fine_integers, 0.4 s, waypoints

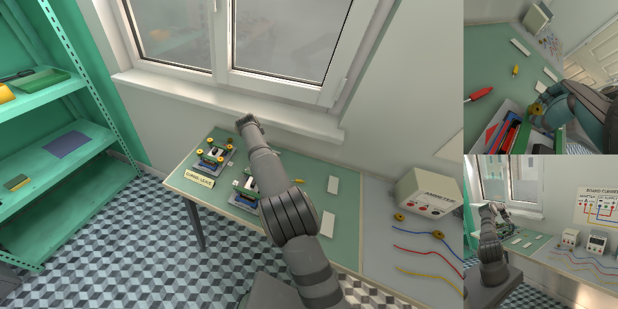R 439 252 59, 0 1 -100, -20 -98 -1, 19, tips 12 24 104, 18 56 105, 3 54 105. Base. Head 26 45. Camera 12 196 592, 63 31 -71, 44 -90 0
43896,25186,5856,-31193,3161,-58,1868,1177,2362,10395,1750,5626,10502,296,5353,10505,0,0,0,4587,7940

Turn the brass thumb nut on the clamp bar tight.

44064,25225,5862,-30839,-5960,-102,2493,1194,2074,10415,1744,5981,10524,285,5706,10535,0,-6,0,4568,7938
